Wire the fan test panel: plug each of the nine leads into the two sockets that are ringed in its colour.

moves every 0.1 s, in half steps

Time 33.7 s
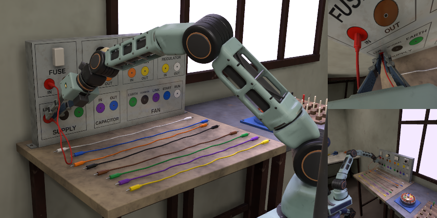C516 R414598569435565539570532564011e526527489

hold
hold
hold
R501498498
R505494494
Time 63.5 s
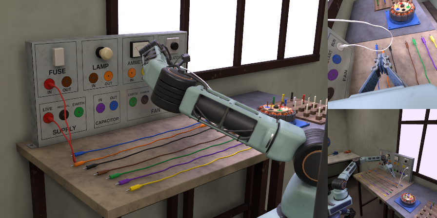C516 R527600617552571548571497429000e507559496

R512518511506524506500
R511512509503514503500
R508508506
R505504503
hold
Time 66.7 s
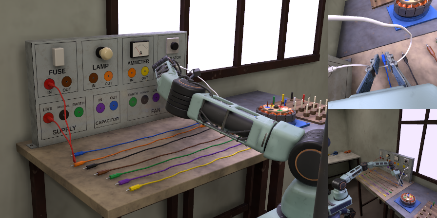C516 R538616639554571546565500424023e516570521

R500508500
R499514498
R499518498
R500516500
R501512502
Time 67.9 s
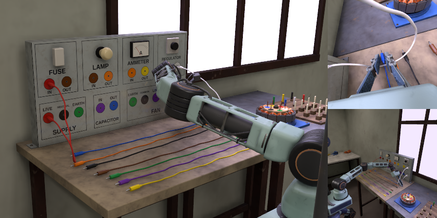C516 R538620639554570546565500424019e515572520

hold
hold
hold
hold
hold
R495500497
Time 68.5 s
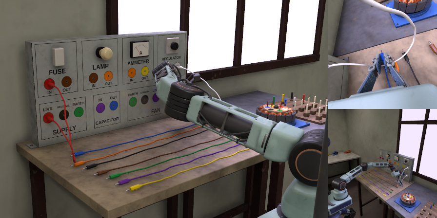C516 R538620639554570546565500424011e515572520

R489496493
R480488481
R468480472e486494475
R452470458e481492466
R438462448e480488462
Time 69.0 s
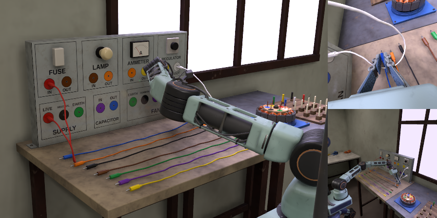C516 R529615632554571546565501424011e512571515

R434460443498498501500e482484453
R440462447498492501500
R457466461500480500500
R474470477500470500500
R485472486500464500500
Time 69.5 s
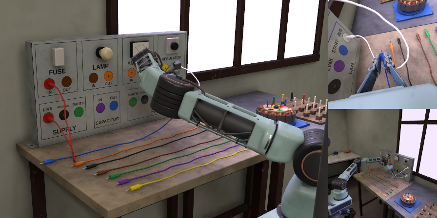C516 R517605621544571555577501437011e507563499

R489472491500464500500
R490472495500464500500
R494470500500464500500
R495470506500464500500
R498470507502464499500e528440481
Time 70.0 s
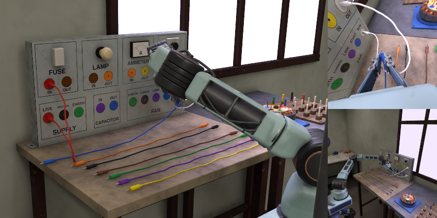C516 R515597621523571567594500466011e510548488

R498474513502464499500e535438491
R499476517500464500500e546432507
R505478524498464501500e558428518
R504480526500462500500e566428526
R504484526501464502500e573434534
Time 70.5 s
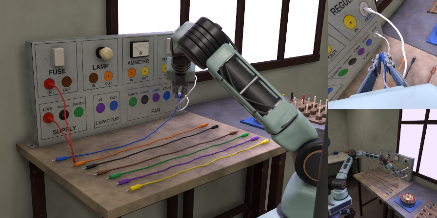C516 R516591627500571571600500500011e523530490

R502488527501464502500e577442539
R502492529500462500500
R501496529500462500500
R500500527501464502500
R499502525501462502500
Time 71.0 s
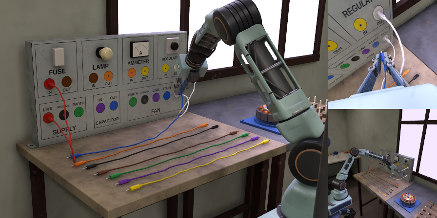C516 R516591634476571567594501533011e544518502

R497504526500462500500
R497508524500464500500
R493514525502462499500
R491518526502464501500
R487526527501476502500
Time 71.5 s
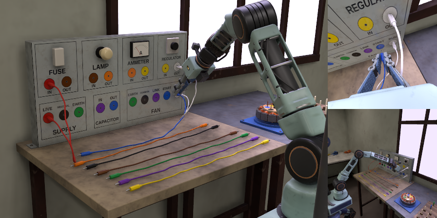C516 R515594641455570555578500562011e557519517

R484530524501488502500
R486522515500496500500
R492510509
R497504503
hold
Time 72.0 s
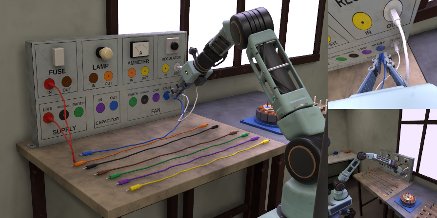C516 R512598645454570554576501565011e556524523

hold
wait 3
R498498501500498500500
R497496503
R495498506500498500500
R494500506
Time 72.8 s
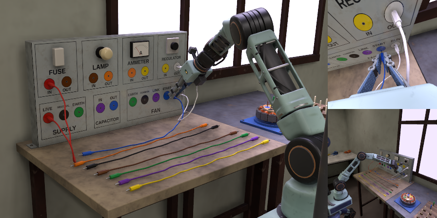C516 R512598645453570553575501566011e556524524

R492500509
R494500508
R494500508
R494498506
R492498509
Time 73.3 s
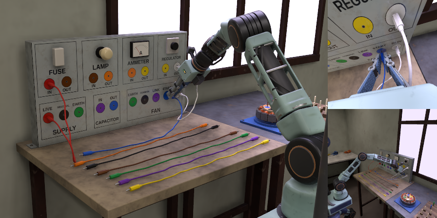C516 R510598647453571553575501566011e555526525

R489498512
R490498514
R489498512
R488498514
R484498517
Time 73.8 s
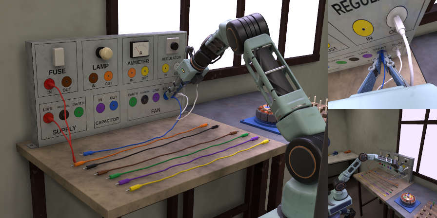C516 R509598648453572552575501566011e554528527

R483500520
R481500520
R484498517
hold
hold
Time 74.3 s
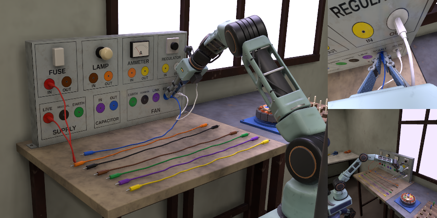C516 R508598649454572551575501566011e554529528

hold
R492500507
R499500498
R501500498
hold
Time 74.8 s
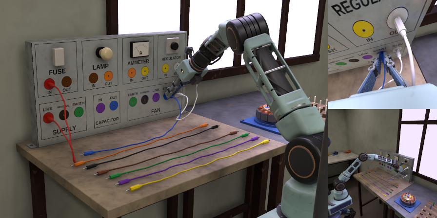C516 R508598649453570553575500566011e555527527

hold
hold
R501500498500500500513
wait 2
R500498500
hold
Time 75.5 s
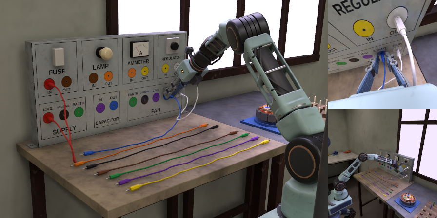C516 R509598648453570553575500566024e555527526

R501496498
R505492494
R512482486e500486485
R519474480
R525462472
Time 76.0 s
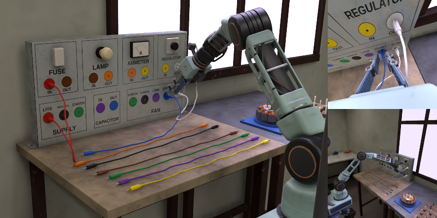C516 R512593645453570554575500566024e555524523

R528458468
R517470474500498500500
R505490484498496499500
R498500492
R499498498500500500500
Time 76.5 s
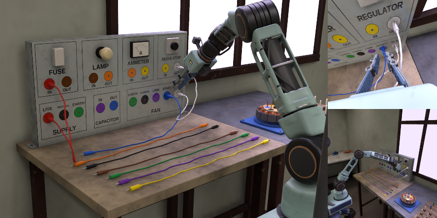C516 R515588640452571552574501567024e559519518

hold
hold
R493504490500494500476
R482506474500488500500
R471506452500478500500
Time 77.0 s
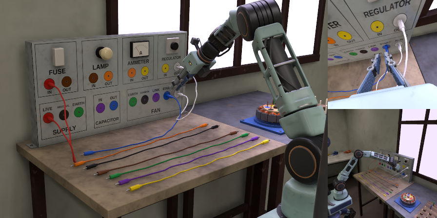C516 R512589636449570550570501571010e559518517

R458506431500470500500
R453506420500468500500
R447508416500466500500
R448510418500464500500
R448510418500464500500
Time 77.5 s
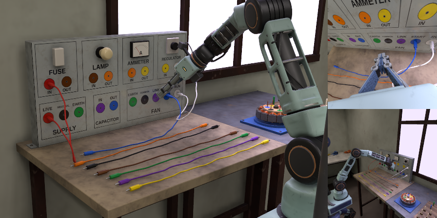C516 R498591614436570532545500590000e563513512

R448510418498464499500e495496489
R448508418498464499500e491498490
R448510418500464500500e494498494
R448510418500464500500e494500495
R445510416500464500500e491502497
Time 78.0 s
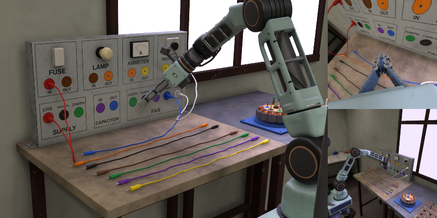C516 R484593592430571509513500599000e562512509

R448512420500464500500e487504500
R450514419498464501500
R448516418498464501500
R448518418500464500500
R450518417500464500500
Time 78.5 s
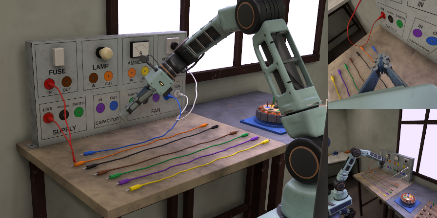C516 R469598570431571485479500598000e558514509

R451522421500466500500
R449528423500466500500
R449534428500466500500
R450536440500468500500
R457532457500476500500
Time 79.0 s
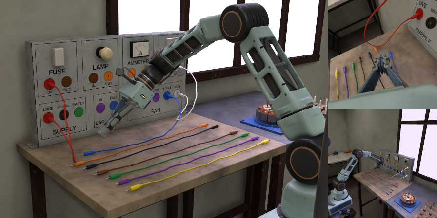C516 R457605552438571466452500588000e549519512

R469526474500484500500
R483516484e480514504
R492508494e489506497
R498504499
hold
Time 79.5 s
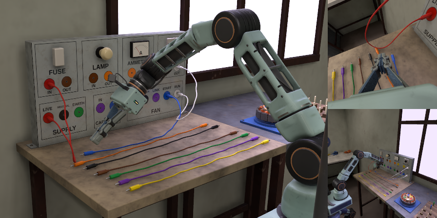C516 R452609548441571462446500584000e545523513

hold
hold
hold
R500510500
R500522500
R497532505498500501500
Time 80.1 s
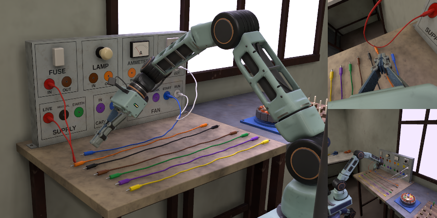C516 R452613548441571462446500584000e544524514

R491532513
R483522528
R476508537
R480502531
R489500518
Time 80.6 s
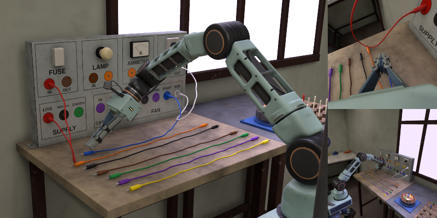C516 R447617555441571461446501584000e540531520

hold
R499498502
hold
hold
R500500500500500500523
hold
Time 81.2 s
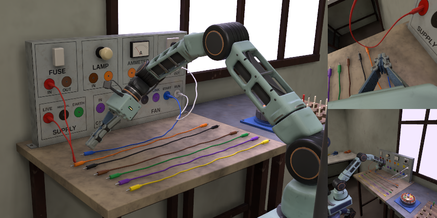C516 R447616556441571461446500584000e540532520

hold
hold
hold
hold
R500502500
R498506501
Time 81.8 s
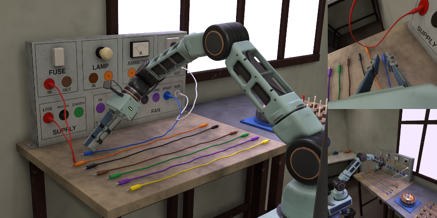C516 R447616556441571461446500584023e540532520

R499512502501502502500
R501516502
R500518500
R499514498
R500508500
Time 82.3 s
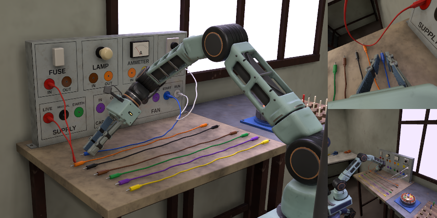C516 R447620556440570462446500584023e540533521

hold
R500504500
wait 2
R500504500501500498490
R500504500501500498490
R500504500500500500490
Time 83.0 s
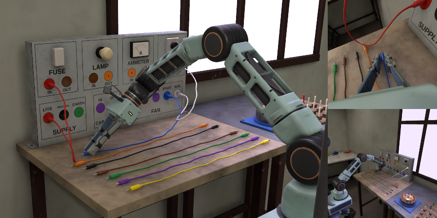C516 R447620556440571462446500584013e540533521

R500502500500500500486
hold
hold
hold
hold
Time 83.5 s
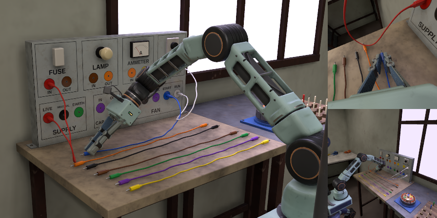C516 R447620556440571462446500584011e540533521

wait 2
R505500503
R511496507
R519488515500506500500
R527480519500512500500
R532470524500522500500
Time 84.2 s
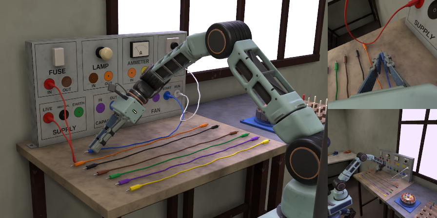C516 R450619558439571464449500586011e543530520

R533468526500532500500
R532466524500536500500
R532466524500534500500e530454460
R531466526499534498500e527458458
R531466526499536498500e530462460
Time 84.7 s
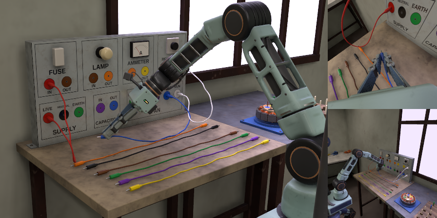C516 R460609565430570486480500598011e552517511

R532466528500536500500e530466460
R530466529500536500500
R524470532500536500500
R523472535500534500500
R522472537500534500500
